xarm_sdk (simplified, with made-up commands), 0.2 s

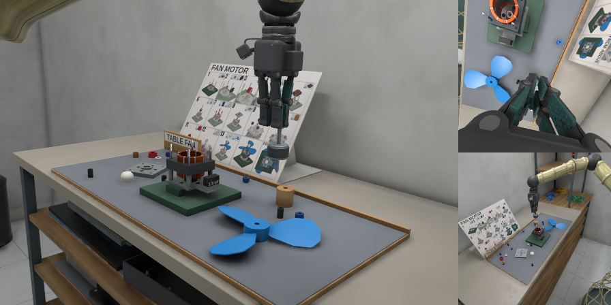R 785 -305 188, 0 0 -100, 97 -23 0, 7. Camera 52 -647 326, 83 50 -26, 52 -85 3
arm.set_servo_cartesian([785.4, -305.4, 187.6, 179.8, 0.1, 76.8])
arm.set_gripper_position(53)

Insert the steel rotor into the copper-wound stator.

arm.set_servo_cartesian([769.6, -269.3, 217.1, 179.6, 0.4, 76.8])
arm.set_gripper_position(0)
